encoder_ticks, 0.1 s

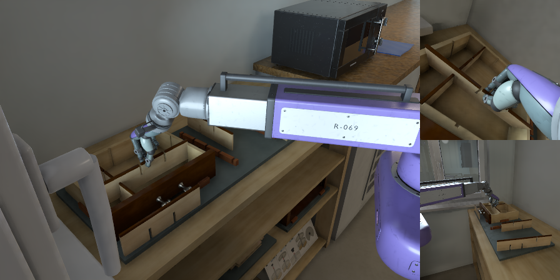R joints -7 90 109 -14 -60 31, 735 67 110, -5 6 -100, 94 -33 -6, 1, tips 16 40 122, 22 56 121, 4 56 121, -9 32 78, -19 33 70. Torso joints 672. Base. Camera 273 700 646, 33 -78 -53, -93 -37 -3
1964,3078,109,1886,1365,2404,1,16,40,122,22,56,121,4,56,121,-9,32,78,-19,33,70,672,0,0,2048

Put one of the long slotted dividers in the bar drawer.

1964,3055,108,1883,1388,2411,0,18,56,116,21,49,119,4,49,118,-9,32,78,-18,32,71,672,0,0,2048
